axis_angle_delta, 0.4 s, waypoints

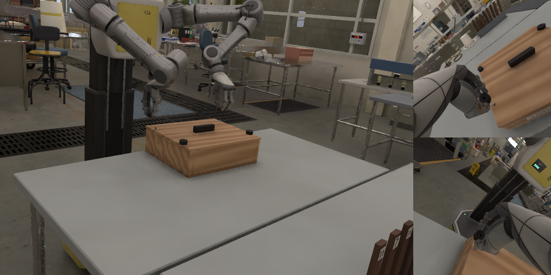R 536 -185 175, -3 0 -100, -100 8 3, 20, tips 16 32 135, 26 68 135, 7 69 135, -11 46 60. L 559 163 174, 2 0 -100, -100 1 -2, 20, tips 15 -31 134, 26 -68 135, 6 -67 135, -11 -46 60. Base. Camera 1680 -980 529, -69 66 -30, 67 74 10

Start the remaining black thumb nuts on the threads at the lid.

right position: 0.9 2.3 0.0; rotation: -0.01 -0.12 0.99 4.1; gripper: 0.5; thumb: -0.3 1.6 -0.5; index: -0.1 -0.7 -0.2; middle: 0.0 -0.8 -0.3; ring: 0.0 -0.1 0.1
left position: 0.0 0.0 0.0; gripper: 0.5; thumb: 0.2 -1.4 -0.4; index: -0.2 0.9 -0.3; middle: 0.0 0.6 -0.2; ring: 0.0 0.0 0.0
base: 0.0 0.0 0.0
